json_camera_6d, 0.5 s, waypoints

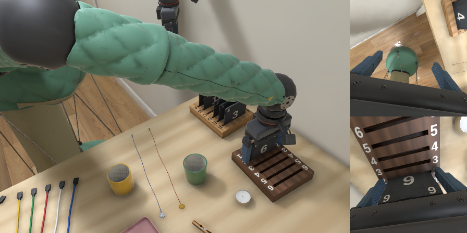R 246 92 821, 7 71 70, -87 38 -31, 110. L -6 -278 1043, 9 74 66, -12 67 -73, 110. Camera 684, -10 -74 -66
{"right": {"position": [0.246, 0.092, 0.821], "rotation": [0.485, 0.589, -0.646, -0.872, 0.382, -0.306], "gripper": 0.110}, "left": {"position": [-0.006, -0.278, 1.043], "rotation": [0.989, 0.009, -0.150, -0.117, 0.672, -0.732], "gripper": 0.110}}

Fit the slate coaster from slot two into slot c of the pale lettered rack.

{"right": {"position": [0.246, 0.091, 0.822], "rotation": [0.485, 0.589, -0.646, -0.872, 0.383, -0.306], "gripper": 0.084}, "left": {"position": [-0.006, -0.278, 1.043], "rotation": [0.989, 0.008, -0.150, -0.117, 0.671, -0.732], "gripper": 0.110}}
